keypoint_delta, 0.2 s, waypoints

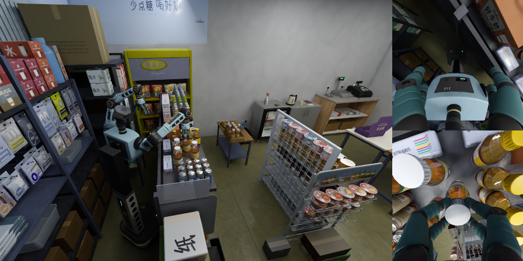R -83 729 1156, 0 100 -1, 6 1 100, 20, tips 19 -18 130, 19 19 130, -19 19 130, -19 -19 130. L -518 626 1437, 0 100 0, 87 0 -50, 112, tips 19 66 131, 19 -66 131, -19 -66 131, -19 66 131. Base. Camera 926, 0 50 86, 100 0 0

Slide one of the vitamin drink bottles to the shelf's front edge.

R499489500502500515500499486t499520491i500470485m500469485r500530484 L499500500501500500501500500 B500500501
